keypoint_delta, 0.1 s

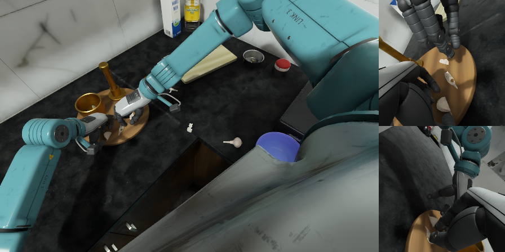R -199 506 339, -28 96 2, -88 -25 -41, 0, tips 15 36 124, 16 58 126, 6 44 74. L -281 554 314, 0 100 1, -20 1 -98, 27, tips 16 -18 107, 17 -76 108, 7 -44 74. Base. Head -37 57. Camera 583, 0 84 54, 100 0 0

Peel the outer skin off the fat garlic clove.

R500500500503501502495499498t500500500i500500500m500500500 L499511505499501499501500508t500500500i500500500m500500500 B500500500 E499500
